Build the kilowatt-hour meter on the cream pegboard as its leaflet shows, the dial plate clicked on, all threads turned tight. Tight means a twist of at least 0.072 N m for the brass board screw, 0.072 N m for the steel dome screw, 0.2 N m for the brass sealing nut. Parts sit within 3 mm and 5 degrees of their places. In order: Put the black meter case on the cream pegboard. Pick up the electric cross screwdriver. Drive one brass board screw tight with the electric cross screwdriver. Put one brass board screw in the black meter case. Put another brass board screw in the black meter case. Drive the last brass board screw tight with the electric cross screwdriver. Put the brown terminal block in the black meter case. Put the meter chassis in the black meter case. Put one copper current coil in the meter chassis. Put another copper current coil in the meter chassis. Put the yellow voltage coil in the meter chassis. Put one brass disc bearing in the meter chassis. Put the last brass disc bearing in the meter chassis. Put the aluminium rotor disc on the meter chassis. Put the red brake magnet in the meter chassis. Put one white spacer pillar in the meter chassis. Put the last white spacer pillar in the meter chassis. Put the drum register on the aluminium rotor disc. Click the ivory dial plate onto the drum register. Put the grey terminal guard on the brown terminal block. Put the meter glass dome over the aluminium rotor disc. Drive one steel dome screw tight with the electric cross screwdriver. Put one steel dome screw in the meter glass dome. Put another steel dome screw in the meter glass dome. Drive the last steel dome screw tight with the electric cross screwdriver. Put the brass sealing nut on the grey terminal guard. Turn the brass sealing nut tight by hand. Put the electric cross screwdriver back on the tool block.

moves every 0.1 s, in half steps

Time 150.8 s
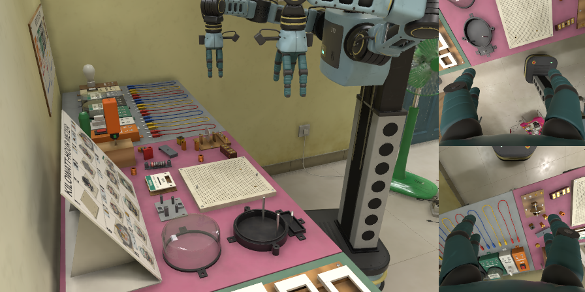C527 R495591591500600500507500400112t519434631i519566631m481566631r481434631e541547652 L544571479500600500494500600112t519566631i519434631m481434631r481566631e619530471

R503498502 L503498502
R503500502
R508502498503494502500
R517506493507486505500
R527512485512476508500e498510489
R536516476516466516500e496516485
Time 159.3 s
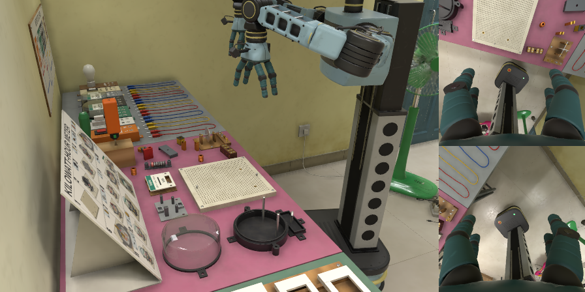C527 R523586648500600500546500589112t519434631i519566631m481566631r481434631e568553706 L526586520500600500443500582112t519570630i519431630m481431630r481569630e583552473

Lt500524484i500476484m500476484r500524484
Lt500517487i500481486m500481486r500519486
hold
hold
hold
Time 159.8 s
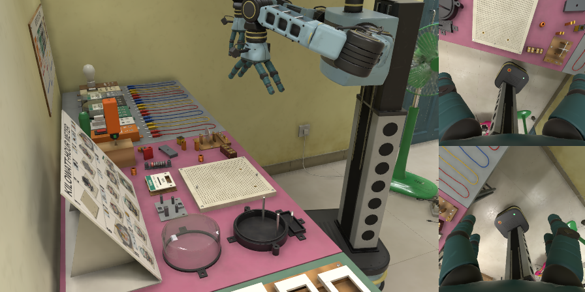C527 R523586648500600500546500589112t519434631i519566631m481566631r481434631e568553706 L526586520500600500443500582112t519594613i519406613m481406613r481594613e583552473

L500510478t500496503i500504503m500504503r500496503
L500522451500498500500t500491507i500508506m500508506r500492506
L499540414500496500500t500494505i500510508m500510508r500490508
L499554385500492500500t500496503i500503502m500503502r500497502
L498566362500490500500t500496502i500504502m500504502r500496502
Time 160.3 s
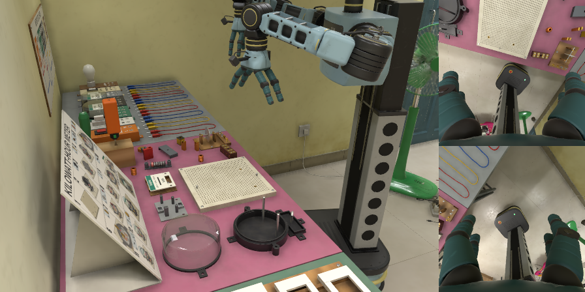C527 R523586648500600500546500589112t519434631i519566631m481566631r481434631e568553706 L526591510500600500441500581112t519587619i519414619m481414619r481586619e589554470

L497572350500488500500t500497501
L497576342497486501500t500497501i500503501m500503501r500497501
L497578340497484501500t500498501i500504502m500504502r500496502
L497578340497484501500t500485508i500522511m500522511r500477511
L497578340497484501500t500499501i500501501m500501501r500499501
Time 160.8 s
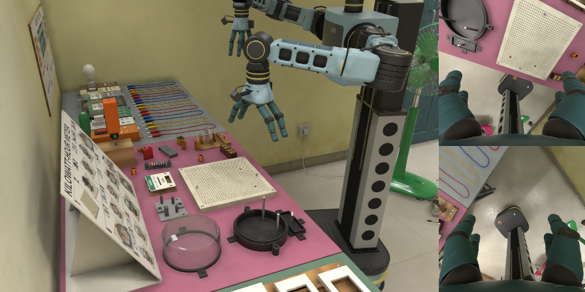C527 R523586648500600500546500589112t519434631i519566631m481566631r481434631e568553706 L525606480501600501434500575112t519580623i519421623m481421623r481579623e599559466

R502500501 L497578340497484501500i500498499m500498499r500502499
L496582341497484501500t500506496i500492495m500492495
L497590347496484502500r500504497
L497596354496486502500e463514508
L500602374496488502500
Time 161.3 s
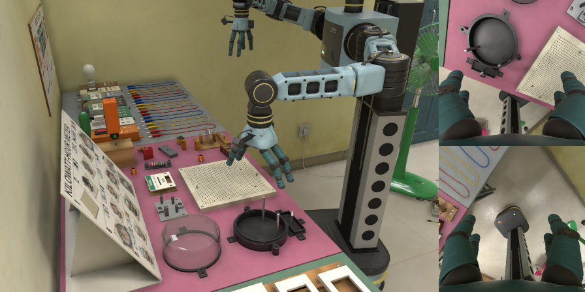C527 R523586648500600500546500589112t519434631i519566631m481566631r481434631e568553706 L524623450501600501427500568112t519581621i519419622m481419622r481581622e598563466

L499602397496490502500
L500594430
L500578458496494502500
L501552481
hold
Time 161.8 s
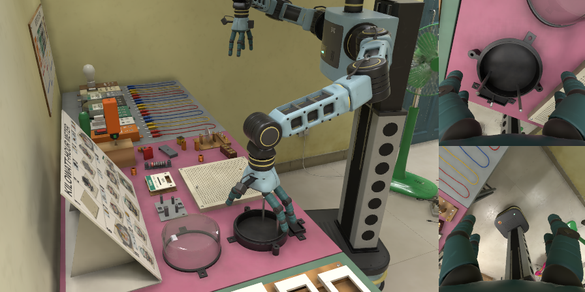C527 R523586647500600500546500589112t519434631i519566631m481566631r481434631e568553706 L524639436501600501423500564112t519581621i519419621m481419621r481581621e590567469

hold
hold
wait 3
L501498503
hold
L499498504
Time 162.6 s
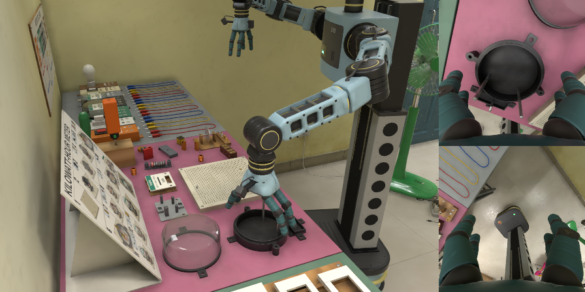C527 R523586647500600500546500589112t519434631i519566631m481566631r481434631e568553706 L524642435500600500423500564112t519581621i519419621m481419621r481581621e590568469

hold
hold
hold
hold
L506512499
L509528497
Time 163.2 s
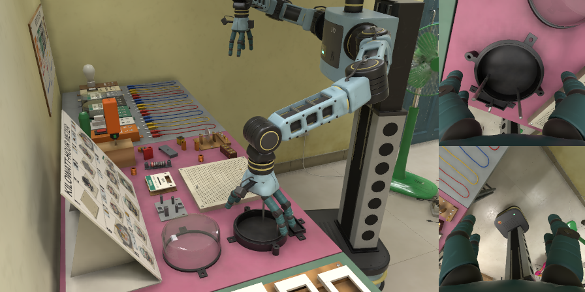C527 R523586648500600500546500589112t519434631i519566631m481566631r481434631e568553706 L524642435500600500423500564112t519581621i519419621m481419621r481581621e590568469

L511540495
L508544498
L504536501
L503526502
L502514501
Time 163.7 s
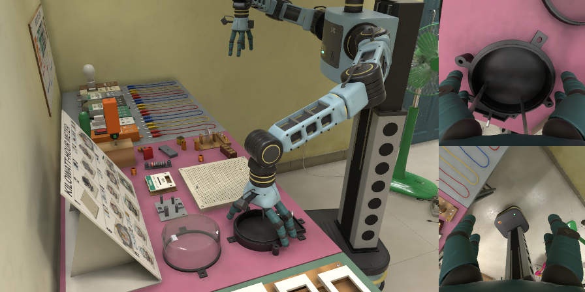C527 R523586647500600500546500589112t519434631i519566631m481566631r481434631e568553706 L525650435501600500423500564112t519581621i519419621m481419621r481581621e588570470

hold
hold
hold
hold
L502502501t500488508i500512508m500512508r500488508
L502504501t500492504i500511506m500511506r500489506
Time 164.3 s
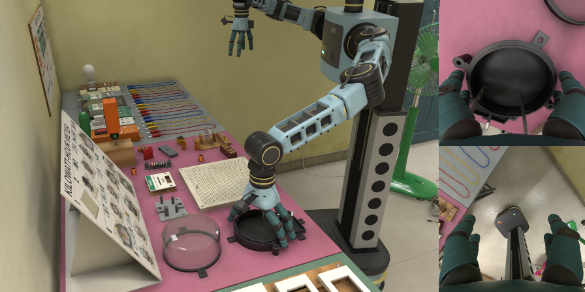C527 R523586648500600500546500589112t519434631i519566631m481566631r481434631e568553706 L525651435501600500423501564112t519576625i519423625m481423625r481577625e588571471

Lt500497502i500504502m500504502r500497502
L503502502t500496502i500507503m500507503r500493503
Lt500481507i500529509m500529509r500471509
Lt500467509i500550509m500551509r500449509
Lt500463508i500558506m500558506r500442506
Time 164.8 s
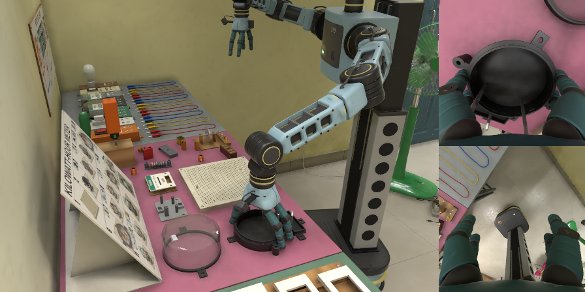C527 R523586648500600500546500589112t519434631i519566631m481566631r481434631e568553706 L525651435500600500423500564112t519571627i519427627m481427626r481573627e588571471

hold
L502500501r500443505
L502494501t499465507m500558505
L501476503
L499454509
L485438539500500500500
L472432575
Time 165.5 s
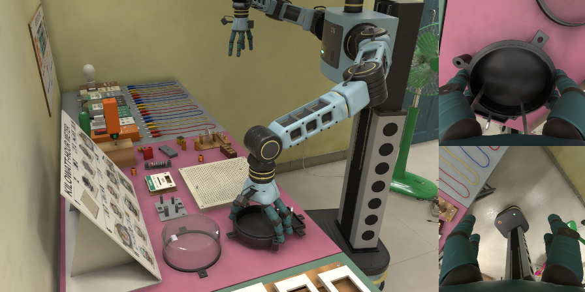C527 R523586647500600500546500589112t519434631i519566631m481566631r481434631e568553706 L524647435500600500423501564112t519571627i519427627m481427627r481572627e590569469

L455442610
L446456630
L441470641
L440478646
L439482648e443494526
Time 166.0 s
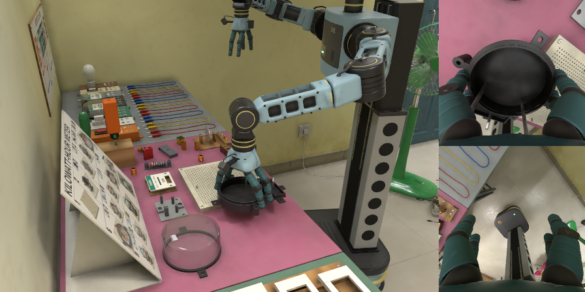C527 R523586647500600500546500589112t519434631i519566631m481566631r481434631e568553706 L513638459501600499423501564112t519571627i519427627m481427627r481572627e587567470

L439486648500502500500
L443498638
L450512621
L466528588
L481538555
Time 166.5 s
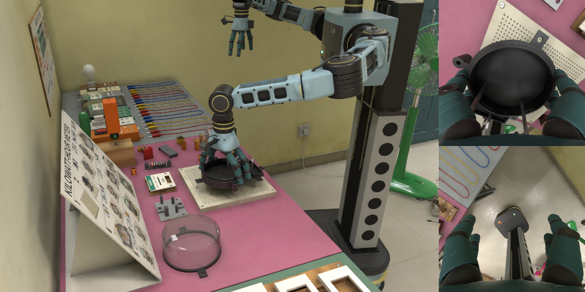C527 R523586648500600500546500589112t519434631i519566631m481566631r481434631e568553706 L502639484501600499424501564112t519571627i519427627m481427627r481572627e576567476

L493532527
hold
L501504503502500501500
Li501558505m501558505r501444505
hold
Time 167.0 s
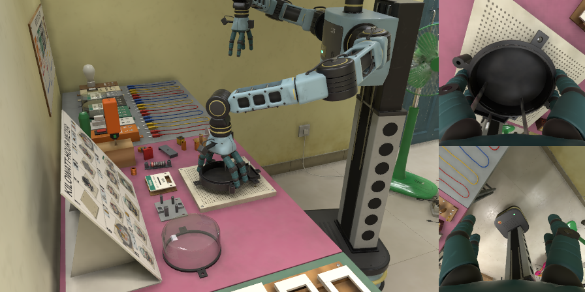C527 R523586648500600500546500589112t519434631i519566631m481566631r481434631e568553706 L501643487501600500424501565112t519571627i519427627m481427627r481572627e574569478

hold
L503500499
L503502499
L501504498500498500500
L502504501
L502506501t498465507i501558505m501558505r501444505
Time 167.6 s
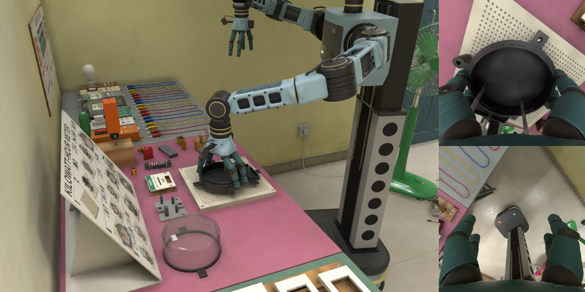C527 R523586648500600500546500589112t519434631i519566631m481566631r481434631e568553706 L501644487501600500423500564112t519571627i519427627m481427627r481572627e574569478

L502506501i501558505m501558505r501444505
L502508501i501558505m501558505r501444505
L502508501i501558505m501558505r501444505
L502508501i501558505m501558505r501444505
L502506501i501558505m501558505r501444505
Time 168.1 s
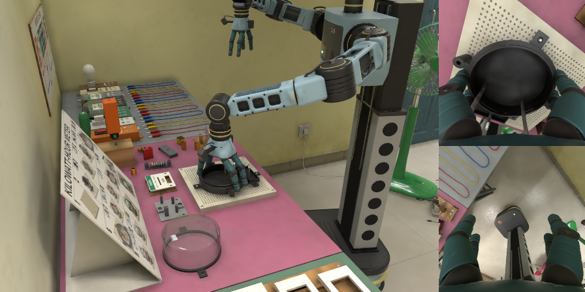C527 R523586648500600500546500589112t519434631i519566631m481566631r481434631e568553706 L501646487501600500423501564112t519571627i519427627m481427627r481572627e574570479

L502504501i501558505m501558505r501444505
Li501558505m501558505r501444505
Li501558505m501558505r502444505
Li502558505m502558505r502444505
Li502558505m502558505r502444505
Li502558505m502558505r502445505
Li502558505m502558505r502445505
Li502558505m502558505r502445505
Li502558505m502558505r502445505
L503498499i502558505m502558505r502445505
Li502558505m502558505r502445505
Li502558505m502558505r502445505
Li502558505m502558505r502445505
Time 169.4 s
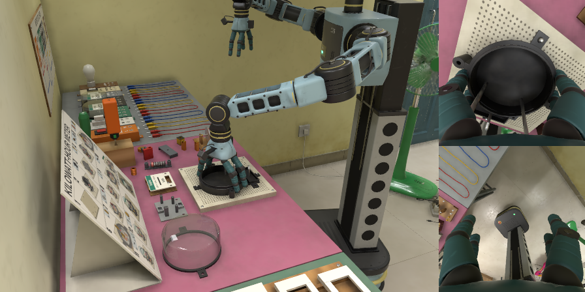C527 R523586648500600500546500589112t519434631i519566631m481566631r481434631e568553706 L501647487501600500423500564112t519571627i519427627m481427626r481572627e574570479

Li502558505m502558505r502445505
Li502558505m502558505r502445505
Li502558505m502558505r502445505
Li502558505m502558505r502445505
Li502558505m502558505r502445505
Li502558505m502558505r502445505
Li502558505m502558505r502445505
Li502558505m502558505r502445505
Li502558505m502558505r502445505
Li502558505m502558505r502445505
Li502558505m502558505r502445505
Li502558505m502558505r502445505
Lt499474507i502544508m502544508r502458508
Lt499491503i500514505m500514505r500486505
Lt500501499i500499499m500499499r500501499
Lt500502499i500498499m500498499r500502499
hold
L504482501
L504468501
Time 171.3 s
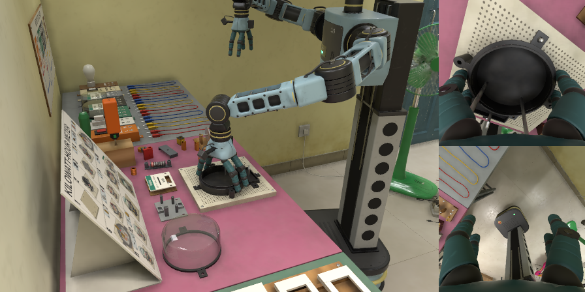C527 R523586648500600500546500589112t519434631i519566631m481566631r481434631e568553706 L501646487501600500423501564112t519574626i519424625m481424625r481575625e574570479

L503456499t500499500r500499500
L502456501i500500499r500500499
L502468501t500503499i500498499m500498499r500502499
Lt500504498r500503498
Lt500504498i500497499m500497498r500503499
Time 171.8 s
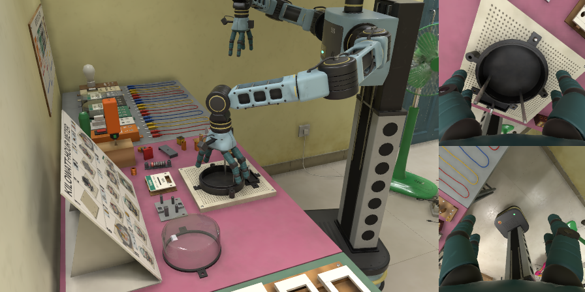C527 R523586648500600500546500589112t519434631i519566631m481566631r481434631e568553706 L501640487501600500423500564112t519576624i519423624m481423625r481576624e575568478

L502496501t500503499i500498499
Lr500502499
hold
R504500498500502500500t500506500i500494500m500494500r500506500 L502494501t500494504i500507504m500505504r500495504
R507510486500512500500t500512500i500488500m500488500r500512500 L498478499500496500500t500487507i500512507m500511507r500489507
R514520469500526500500t500512500i500488500m500488500r500512500 L494454498500490500500t500487506i500512507m500512507r500488507
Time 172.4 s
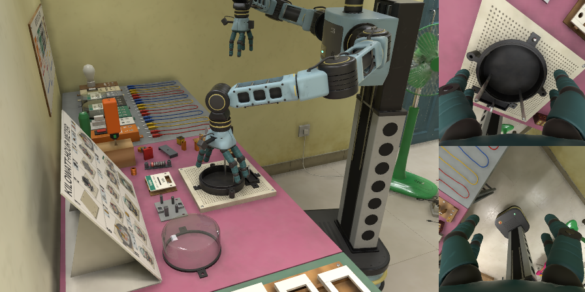C527 R523587647500600500548500588099t519443631i519558632m481558632r481442632e568553705 L501638487501600500423501563112t519570629i519429628m481428628r481572628e575567478

R521532452500548500500t500511500i500489500m500489500r500511500 L490422498500476500500t500488504i500511505m500513505r500487505
R526540438499566502500t500511500i500489500m500489500r500511500 L485394497500464500500t500490501i500511502m500512502r500488502
R528544435499580502500t500511495i500489497m500489497r500511497 L481370496500452500500t500486501i500512501m500511501r500489501
R530544433499586502500t500511489i500489492m500489492r500511492 L480358498500442500500t500488500i500512500m500512500r500488500
R528546435500590500500t500506492e468500473 L477352498500436500500t500488500i500511500m500512500r500488500
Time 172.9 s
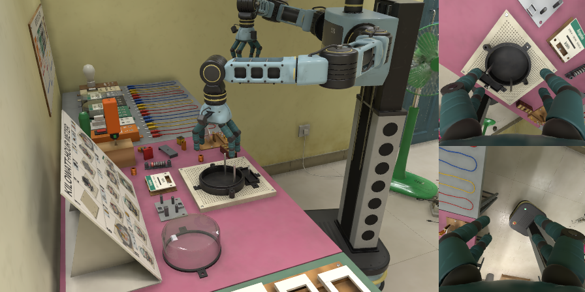C527 R528595635500600500582500557065t519460624i519542627m481542627r481458627e564554702 L497616486500600500408500540089t519551631i519446631m481445631r481555631e574561478

R527548436498590499500t500503495i500495493m500495493r500505493 L477352498500436500500t500488500i500511500m500512500r500488500
R526550438498586499500t500506499i500489498m500489498r500511498 L478360500500442500500t500488500i500511500m500512500r500488500
R524552444497578501500t500501498i500498496m500498496r500502496 L481374499498452499500t500488500i500511500m500512500r500488500
R521552456499564502500t500505499i500492499m500492499r500508499 L486396500498464499500t500488500i500511500m500512500r500488500
R516550470499550502500t500498500i500504499m500504499r500497499 L488420499498476499500t500495500i500511500m500512500r500488500
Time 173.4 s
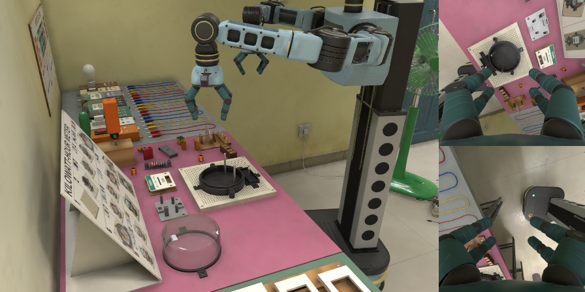C527 R532605624500600501600500507052t519465621i519534622m481534622r481466622e557555696 L493592486500600501400500506056t519533631i519461631m481463631r481537631e568552484

R510536482499532502500t500498499i500503498m500503498r500497498 L493450500500486500500t500495500i500511500m500510500r500490500
Lt500497500i500505500m500505500r500495500
R504508498498506499500 Li500505500m500504500r500496500
Lt500494499i500509498m500509498r500491498
Ri500501500m500501500r500499500 L503498502t500499500i500501500m500501500r500499500
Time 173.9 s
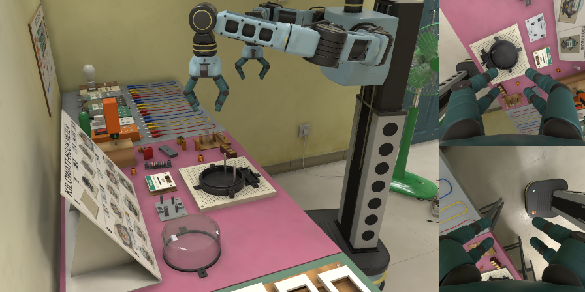C527 R533609622500600500600500497059t519462620i519537620m481537620r481462620e556557695 L492587485500600501400500502039t519527631i519472631m481473631r481527631e566549486

Li500501500
Lm500497501r500503501
B501501499
B506505491
B516512477
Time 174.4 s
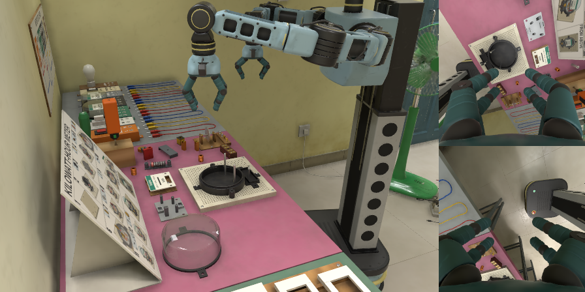C527 R533609622500600500600500496059t519462620i519538620m481538620r481462620e556557695 L491587486500600501400500503041t519529631i519471631m481471631r481529631e565549486

B528521461
L492504497498500499500 B538528446
L493506495 B546533435
B551536428
B553538427
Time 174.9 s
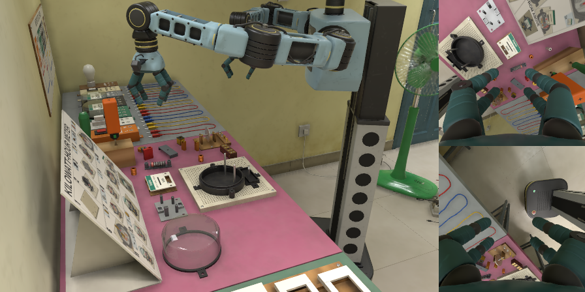C527 R519609626500600500597500474059t519462620i519538620m481538620r481462620e558557692 L448588502501600500403501524041t519529631i519471631m481471631r481529631e526549486

B551536429
B545532436
B537527447
B527520462
B515512478
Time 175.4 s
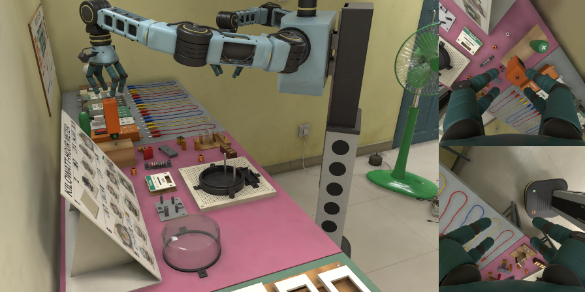C527 R508609632500600500590500457059t519462620i519538620m481538620r481462620e560557690 L414588524501600500409501542041t519529631i519471631m481471631r481529631e486549493

hold
hold
hold
hold
hold
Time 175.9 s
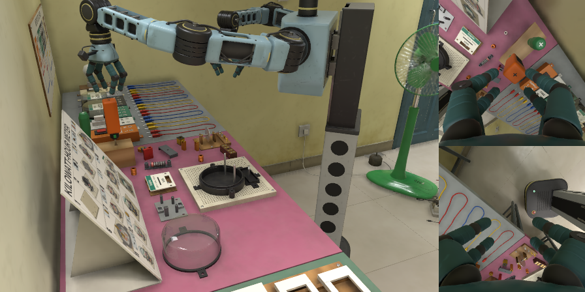C527 R509609632500600500590500456059t519462620i519538620m481538620r481462620e560557689 L415587525500600500410500543041t519529631i519471631m481471631r481529631e483549494

hold
hold
hold
hold
hold
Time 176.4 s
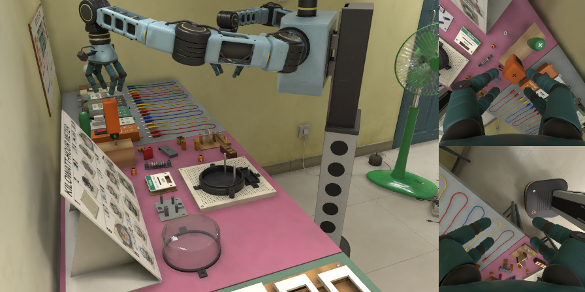C527 R509609632500600500590500456059t519462620i519538620m481538620r481462620e560557689 L415587525500600500410500543041t519529631i519471631m481471631r481529631e483549494

hold
L503518507
L506534512
L506534512
hold
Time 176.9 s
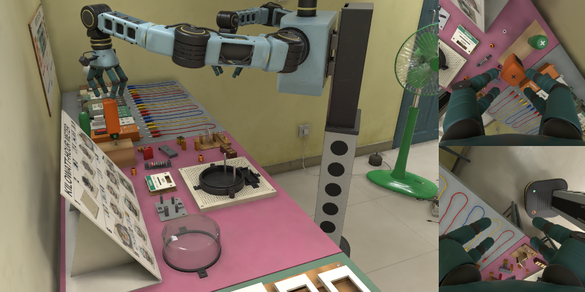C527 R509609632500600500590500456059t519462620i519538620m481538620r481462620e560557689 L415591526500600500410500543041t519529631i519471631m481471631r481529631e483551494

hold
hold
hold
L500516500500502500500
L497538498
L497570498
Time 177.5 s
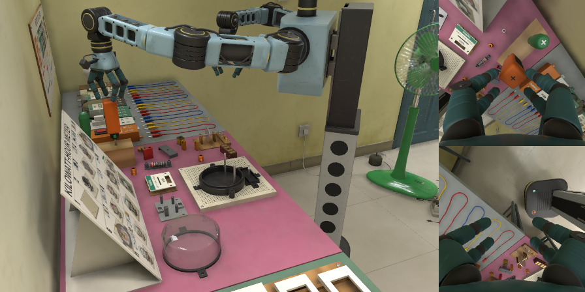C527 R509609632500600500590500456059t519462620i519538620m481538620r481462620e560557689 L415593526500600500410500543041t519529631i519471631m481471631r481529631e483552494

L498594499
L501604498
L503602499
L504588498
L504568501
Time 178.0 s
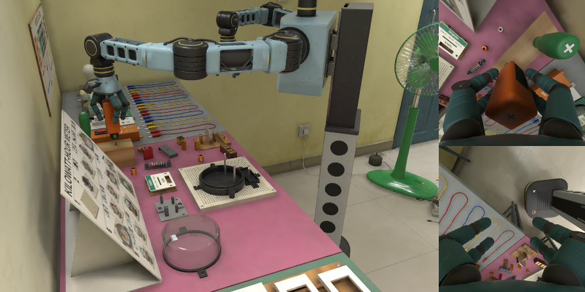C527 R508609632500600500590500456059t519462620i519538620m481538620r481462620e560557689 L414613526501600499410501543041t519529631i519471631m481471631r481529631e483559492

L504544501
hold
hold
hold
hold
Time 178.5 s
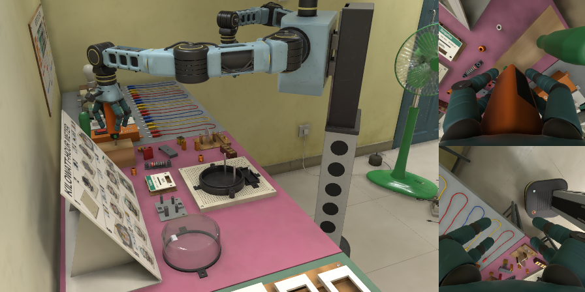C527 R509609632500600500590500456059t519462620i519538620m481538620r481462620e560557689 L414618526500600500410500543041t519529631i519471631m481471631r481529631e483561492

hold
hold
L502504497t500495500i500505500m500506500r500494500
hold
Lt500495500i500505500m500506500r500494500
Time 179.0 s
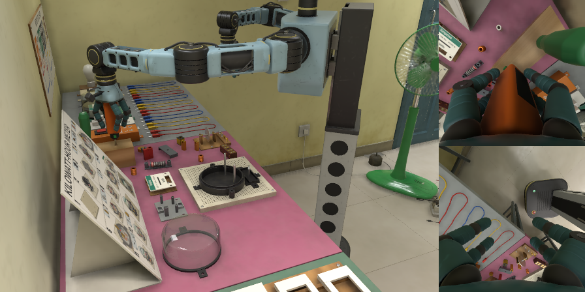C527 R509609632500600500590500456059t519462620i519538620m481538620r481462620e560557689 L414618526500600500410500543037t519526631i519473631m481473631r481527631e483561492

L502506497t500495500i500505500m500506500r500494500
Lt500495500i500505500m500506500r500494500
Lt500495500i500505500m500506500r500494500
Lt499500500i500501500m500503500r500497500
Lt500488495i500519493m500519492r500481492
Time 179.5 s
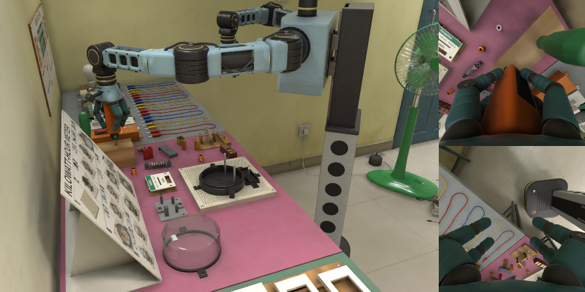C527 R509609632500600500590500456059t519462620i519538620m481538620r481462620e560557689 L414618526500600500410500544026t519521632i519479631m481480632r481520632e483561492

Lt500476488i500535481m500535480r500465480
Lt500468482i500545469m500545468r500455468
Lm500543469
Lt499471484
hold
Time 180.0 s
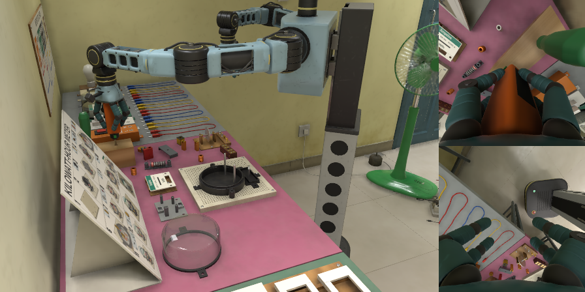C527 R509609632500600500590500456059t519462620i519538620m481538620r481462620e560557689 L414618526500600500410500544020t520517629i519482630m481483630r481517631e483561492

hold
hold
hold
hold
hold
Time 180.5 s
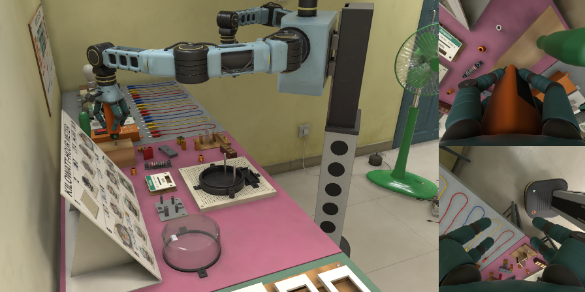C527 R509609632500600500590500456059t519462620i519538620m481538620r481462620e560557689 L414618526500600500410500544020t520517629i519482630m481483630r481517631e483561492

hold
hold
hold
hold
hold
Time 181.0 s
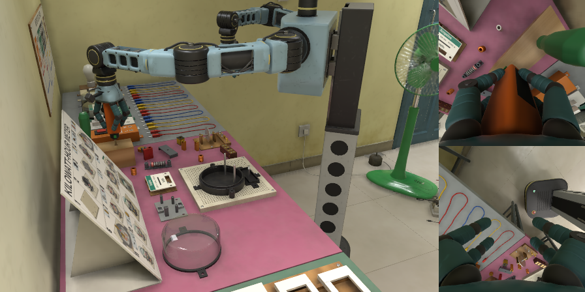C527 R509609632500600500590500456059t519462620i519538620m481538620r481462620e560557689 L414618526500600500410500544020t520517629i519482630m481483630r481517631e483561492

hold
hold
hold
hold
hold
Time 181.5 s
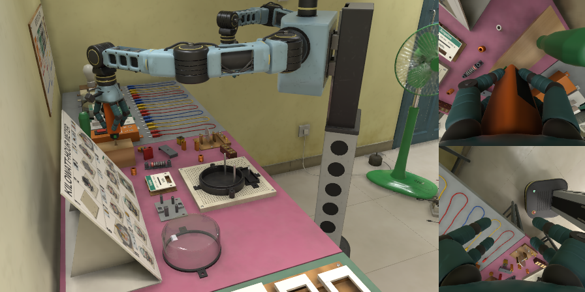C527 R509609632500600500590500456059t519462620i519538620m481538620r481462620e560557689 L414618526500600500410500544020t520517629i519482630m481483630r481517631e483561492

hold
hold
hold
hold
hold
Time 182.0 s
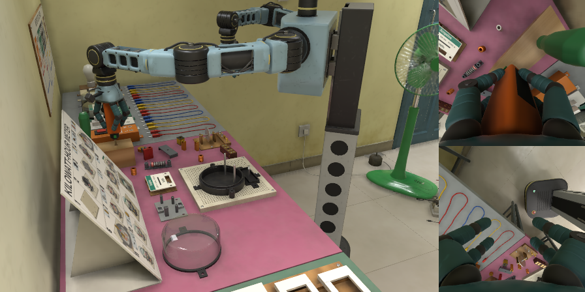C527 R509609632500600500590500456059t519462620i519538620m481538620r481462620e560557689 L414618526500600500410500544020t520517629i519482630m481483630r481517631e483561492

Lt499472485
hold
hold
hold
hold
